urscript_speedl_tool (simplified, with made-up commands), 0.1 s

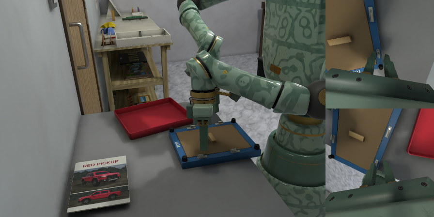R 141 431 873, 1 97 -26, -70 19 68, 20. L 89 441 677, 0 98 -19, -19 -19 -96, 22. Base. Camera 506, -3 43 90, 100 6 0

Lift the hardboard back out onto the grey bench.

right: speedl(in_tool([0.008, 0.105, -0.072, 0.57, 0.75, -1.82]), a=5)
right: rq_move(209)
left: speedl(in_tool([0.016, -0.049, -0.023, -0.64, -0.02, 1.62]), a=5)
left: rq_move(111)
set_base([0.000, 0.000, 0.00])
